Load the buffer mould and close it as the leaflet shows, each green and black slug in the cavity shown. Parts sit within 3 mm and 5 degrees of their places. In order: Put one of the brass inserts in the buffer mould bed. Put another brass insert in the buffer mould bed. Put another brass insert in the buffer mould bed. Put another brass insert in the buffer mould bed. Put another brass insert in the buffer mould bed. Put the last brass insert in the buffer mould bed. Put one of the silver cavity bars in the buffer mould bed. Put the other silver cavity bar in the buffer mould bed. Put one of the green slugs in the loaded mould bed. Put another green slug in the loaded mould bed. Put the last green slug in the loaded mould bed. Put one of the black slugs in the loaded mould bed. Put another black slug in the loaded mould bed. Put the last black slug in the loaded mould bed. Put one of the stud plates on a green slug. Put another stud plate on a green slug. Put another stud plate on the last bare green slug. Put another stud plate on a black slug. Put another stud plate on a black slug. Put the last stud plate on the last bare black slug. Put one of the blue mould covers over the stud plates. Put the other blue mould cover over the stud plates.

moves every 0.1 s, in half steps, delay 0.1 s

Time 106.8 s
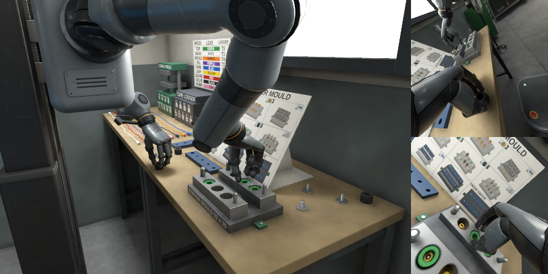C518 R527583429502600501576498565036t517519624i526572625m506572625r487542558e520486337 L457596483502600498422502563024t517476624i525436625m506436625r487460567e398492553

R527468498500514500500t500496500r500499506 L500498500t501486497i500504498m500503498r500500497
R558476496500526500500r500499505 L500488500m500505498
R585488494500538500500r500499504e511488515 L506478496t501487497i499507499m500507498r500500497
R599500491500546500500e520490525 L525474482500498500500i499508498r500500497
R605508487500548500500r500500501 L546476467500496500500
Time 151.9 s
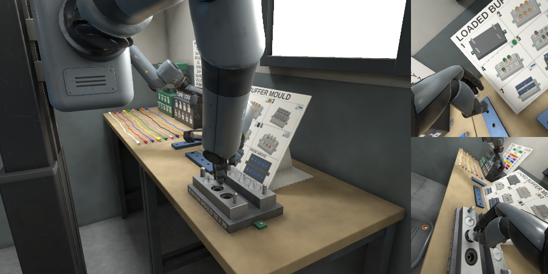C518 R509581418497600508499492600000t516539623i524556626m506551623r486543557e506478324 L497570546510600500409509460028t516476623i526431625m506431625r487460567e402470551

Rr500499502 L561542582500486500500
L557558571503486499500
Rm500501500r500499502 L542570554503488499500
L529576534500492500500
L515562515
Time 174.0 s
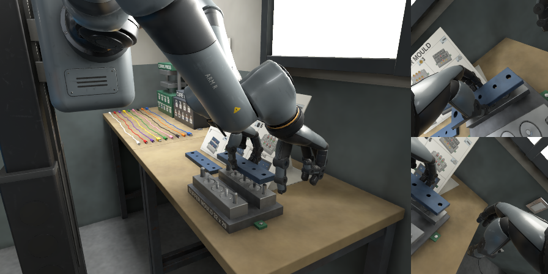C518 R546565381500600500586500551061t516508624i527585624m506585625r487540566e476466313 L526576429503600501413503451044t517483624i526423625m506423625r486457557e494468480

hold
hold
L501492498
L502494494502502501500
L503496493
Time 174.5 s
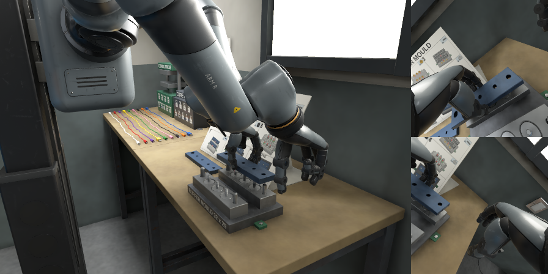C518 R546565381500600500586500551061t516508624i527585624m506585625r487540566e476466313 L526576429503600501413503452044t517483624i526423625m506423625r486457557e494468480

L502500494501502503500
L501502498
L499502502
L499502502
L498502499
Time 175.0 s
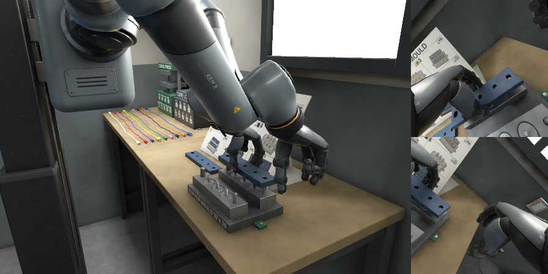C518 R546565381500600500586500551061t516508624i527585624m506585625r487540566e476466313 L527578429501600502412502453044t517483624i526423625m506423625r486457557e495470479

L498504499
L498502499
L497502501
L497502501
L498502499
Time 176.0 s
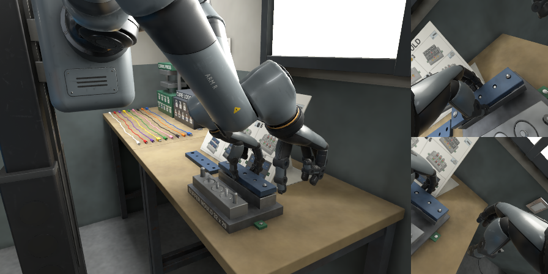C518 R546565381500600500586500551061t516508624i527585624m506585625r487540566e476466313 L527584428501600502412502453044t517483624i526423625m506423625r486457557e495474478

L500500500
hold
L497494501
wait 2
L497500501t501484497i500508499m500507498
L500502500t500501500i500501500m500501500
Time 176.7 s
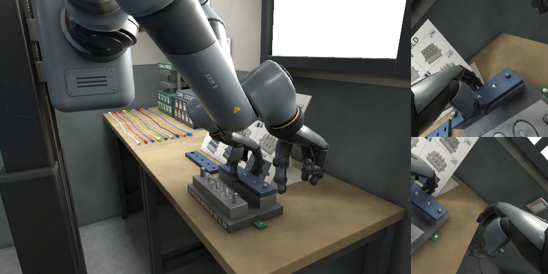C518 R546565381500600500586500551061t516508624i527585624m506585625r487540566e476466313 L527585428502600502412502453044t517483624i526423625m506422625r486457557e495475477

Li500499500m500499500
Lt500501500i500498500m500498500
Lt500501500i500497500m500498500
L497500501t500502500i500497500m500497500
L497500501t500509500i501493500m500492500r500501504
L500498500t500512500i501488500m500488500r500502506
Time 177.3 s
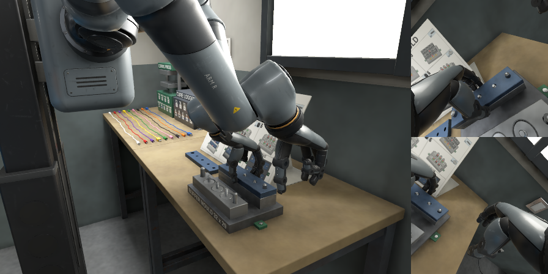C518 R546565381500600500586500551061t516508624i527585624m506585625r487540566e476466313 L527585429501600502412502453054t517489624i527418625m506418625r487458557e495475477

L500486500i501491500m500491500r500502507
L499472502t500505500r500501505
L497462507t500501500r500500504
L489458517
L478470543
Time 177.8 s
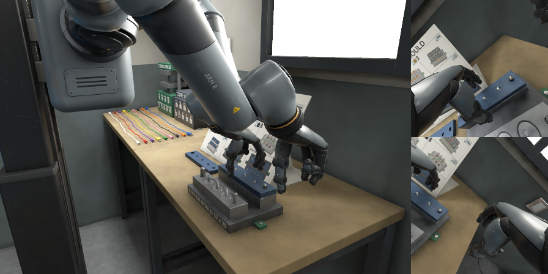C518 R546565381500600500586500551061t516508624i527585624m506585625r487540566e476466313 L526578430501600502412502453073t517498624i528409625m506409625r487459566e495469480

L465488568
L458504586499500497500
L454516596
L451524599
L451530599
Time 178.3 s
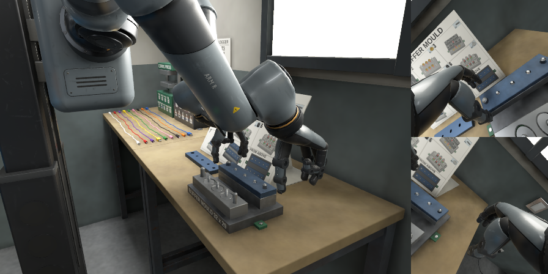C518 R546565381500600500586500551061t516508624i527585624m506585625r487540566e476466313 L514579453503600501412503453072t517498624i528409625m506409625r487459566e492462494

L451532597
L453532598
L455530598
L455530598
L459530589501500498500
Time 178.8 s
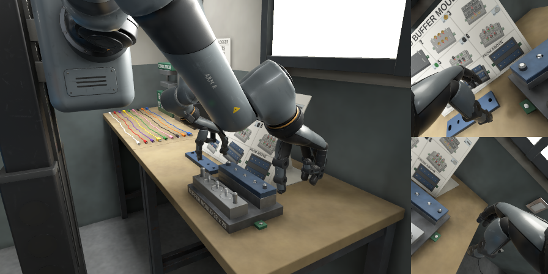C518 R546565381500600500586500551061t516508624i527585624m506585625r487540566e476466313 L501588479502600501412502453072t517498624i528409625m506409625r487459566e489463507

L463528578
L473524554
L485520531
L495512513
hold
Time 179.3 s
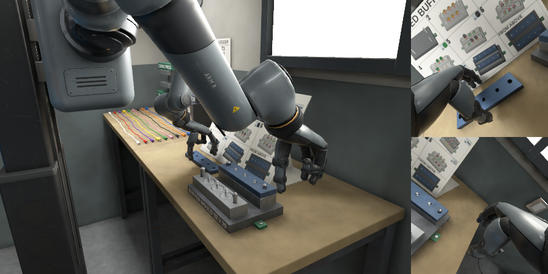C518 R546565381500600500586500551061t516508624i527585624m506585625r487540566e476466313 L495593492503600501412503453072t517498624i528409625m506409625r487459566e488467513

hold
hold
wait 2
L503500499
hold
hold
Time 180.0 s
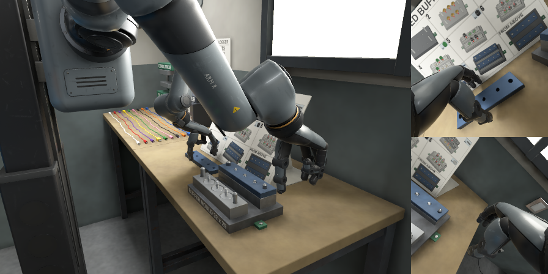C518 R546565381500600500586500551061t516508624i527585624m506585625r487540566e476466313 L496593492503600501412503453072t517498624i528409625m506409625r487459566e488467513

hold
L498502499t500496500i500503500m500505500
L497506501
L497510501500498500500t500496500i500503500m500505500
L499510502t500496500i500504500m500503500
L499510502
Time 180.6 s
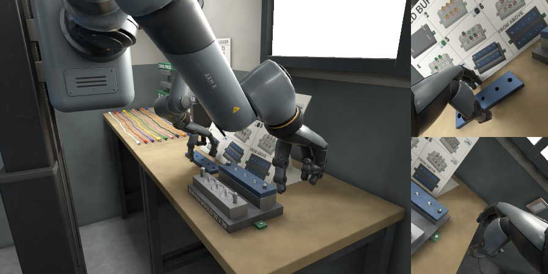C518 R546565381500600500586500551061t516508624i527585624m506585625r487540566e476466313 L495595492503600501412503452064t517493624i527412625m506414625r487459566e488469513

L499510502t500500499i500499500
L500510500t500495500i500501500m500504499
L500510500t500499500m500501500
L500510500t500496501m500502500
L500508500t500501500i500501500m500498500
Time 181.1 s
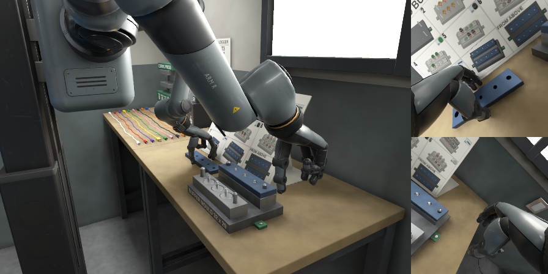C518 R546565381500600500586500551061t516508624i527585624m506585625r487540566e476466313 L495598492503600501412503452058t517490624i527415625m506417625r487459566e489472513

L500508500
L500510500
L500510500
L497500501t500501500
hold
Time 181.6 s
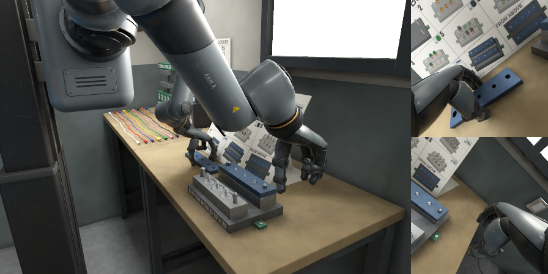C518 R545565381500600500586500551061t516508624i527585624m506585625r487540566e476466313 L495599492502600501412503452059t517490623i527415625m506415624r487459566e489473513

L502500501
hold
hold
hold
L498498499t500495500i500504500m500505500
hold
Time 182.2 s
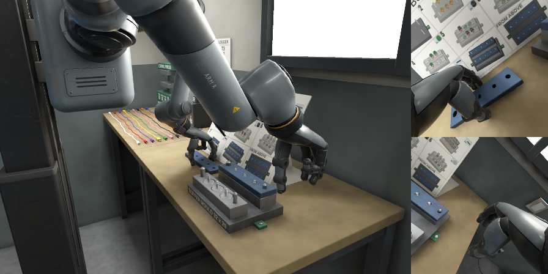C518 R546565381500600500586500551061t516508624i527585624m506585625r487540566e476466313 L495599492503600501412503452060t517491623i527415625m506415624r487459566e489473513

Lt500495500i500504500m500505500
Lt500496500i500505500m500505500
Lt500496500i500505500m500499500
Lt500496500i500501500m500499500
Lt500501500i500501500m500501500
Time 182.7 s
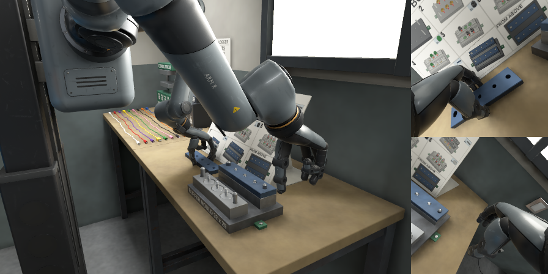C518 R546565381500600500586500551061t516508624i527585624m506585625r487540566e476466313 L495599492503600501412503452048t517484624i527420625m506419625r487459566e489473513

Lt501490499i500506499m500507499r500500499
Lt502479496i499513498m500513497r500500497
Lt502470493i499516497m500516496
Lr500500497
L500498500t503471492i499517497m500516496r500500497
L500494500
L499486502r500500497
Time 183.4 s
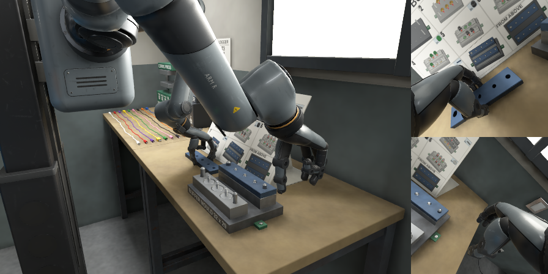C518 R546565381500600500586500551061t516508624i527585624m506585625r487540566e476466313 L495599492503600501412503452044t517482623i526422625m506422624r487459562e489473513

L500476500
L501464498t503470492i499516497r500499497
L501444492
L504418484
L510410465r500499498
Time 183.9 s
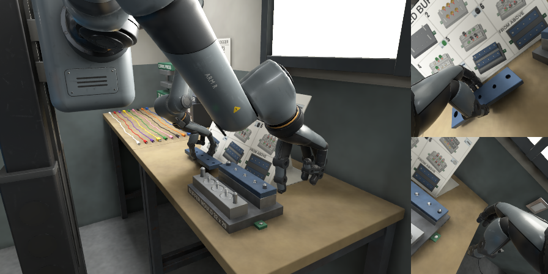C518 R546565381500600500586500551061t516508624i527585624m506585625r487540566e476466313 L496590491503600501412503452044t516483624i526422625m506422625r487458558e486462513

L516418441
L522440420
L527458407
L530474402
L527482399
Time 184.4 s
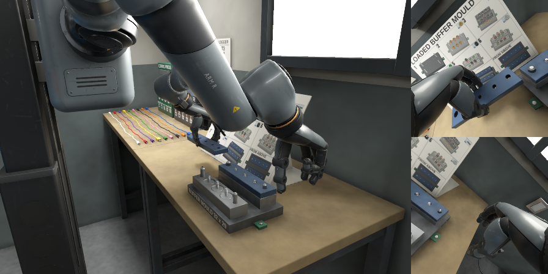C518 R546565381500600500586500551061t516508624i527585624m506585625r487540566e476466313 L502575472503600501412503452044t516483624i526422625m506422625r486458556e487453502

L519488397
L510492396
L502496395
L495498396
L497494397499500502500
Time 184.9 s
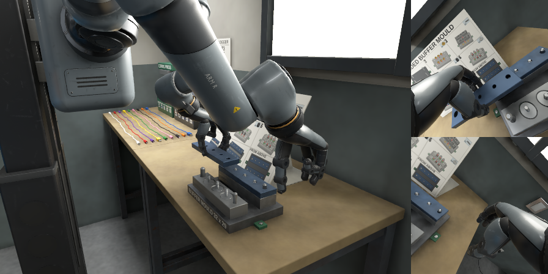C518 R546565381500600500586500551061t516508624i527585624m506585625r487540566e476466313 L506574445503600502412503452044t516483624i526422625m506422625r486458556e493461485

L505488398
L510488407
L509492421e503532460
L507500447e506538481
L503504471e505530493
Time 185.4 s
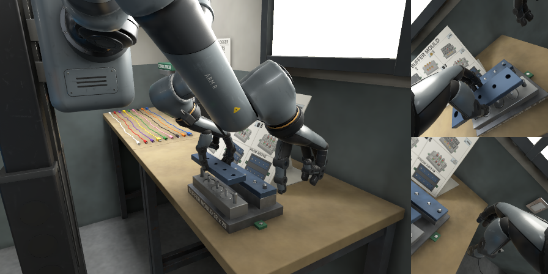C518 R546565381500600500586500551061t516508624i527585624m506585625r487540566e476466313 L507574420502600502412503452044t516483624i526423625m506422625r486458556e494470472

L501502492
hold
hold
hold
hold
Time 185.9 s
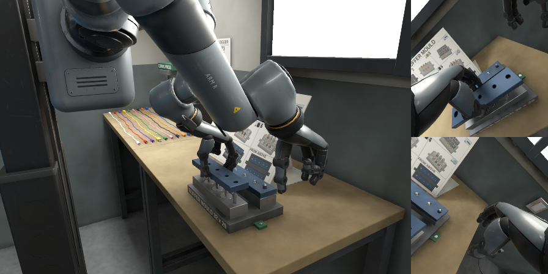C518 R546565381500600500586500551061t516508624i527585624m506585625r487540566e476466313 L508575418502600501412503452044t516483624i526422625m506422625r486458556e494472472

hold
L498496499
L498500499504500502500e503518503
L499502497e504524506
L500502500e503520508
L500504500e503520508
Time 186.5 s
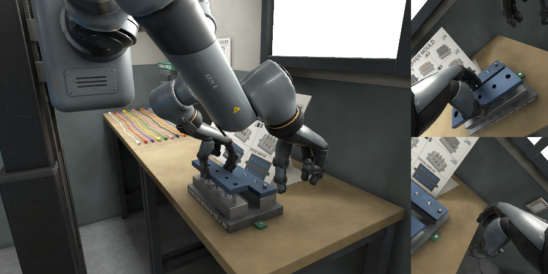C518 R546565381500600500586500551061t516508624i527585624m506585625r487540566e476466313 L508577418502600503412503452044t517483624i526422625m506422625r486458556e495476473

L497504501e502520505
L498504499e502520505
L497504501e502522510
L500502500e502520510
L500504500e502520510
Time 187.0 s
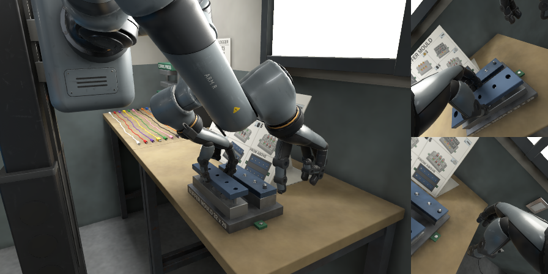C518 R546565381500600500586500551061t516508624i527585624m506585625r487540566e476466313 L508580418502600503412503452044t516483624i526422625m506422625r486458556e496482475

L500504500e501516509
L500504500e501516509
L498504499e501518509
L498504499e501518509
L500504500e499522508
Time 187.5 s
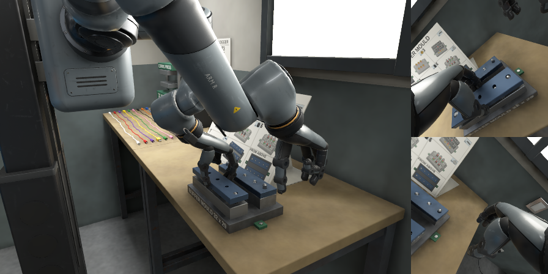C518 R546565381500600500586500551061t516508624i527585624m506585625r487540566e476466313 L508583418502600503412503452044t516483624i526422625m506422625r486458556e496488477

L500504500e499522508
L500502500e499518508
Le499508502
hold
L498494499500500500500
